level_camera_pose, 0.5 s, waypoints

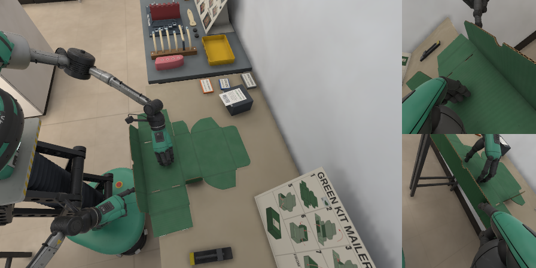R -292 811 143, -3 100 -4, 71 5 70, 96, tips 17 -31 114, 26 141 100, 6 40 64, -10 38 59, -21 38 55. L -156 828 383, 3 100 0, -21 0 98, 82, tips 15 3 125, 21 -94 126, 1 -95 125, -12 -97 122, -27 -97 106. Base. Camera 1645, 2 86 51, 100 -2 0
R427703286497600496571505570096t500500500i500500500m500500500r500500500l500500500 L461707346503600500479500598082t500500500i500500500m500500500r500500500l500500500 B500500500

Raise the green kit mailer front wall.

R439700289480596481570528565096i499508489l501500500 L460710347501600504479496598081i501498500m501506502
